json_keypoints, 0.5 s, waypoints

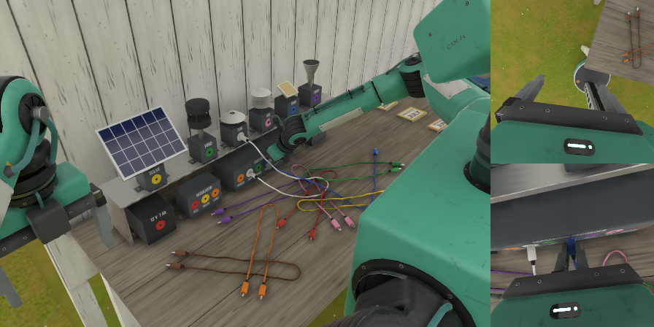R 721 -376 56, 52 -4 -85, -7 -100 1, 13. L 412 390 453, 1 0 -100, 0 -100 0, 110. Base. Camera 18 453 814, 58 -58 -57, -73 -69 -5
{"right": {"points": [659.0, -370.5, 158.7, 722.3, -358.9, 56.1, 719.9, -392.3, 56.3]}, "left": {"points": [411.5, 390.0, 572.8, 412.2, 325.5, 452.6, 412.0, 455.5, 453.1]}, "base": [0.0, 0.0, 0.000]}

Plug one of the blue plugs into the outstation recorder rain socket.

{"right": {"points": [653.3, -371.7, 154.2, 721.1, -366.7, 54.8, 719.7, -386.9, 54.9]}, "left": {"points": [413.8, 388.8, 572.6, 414.4, 324.5, 452.2, 414.2, 454.5, 452.9]}, "base": [0.7, -0.1, 0.002]}
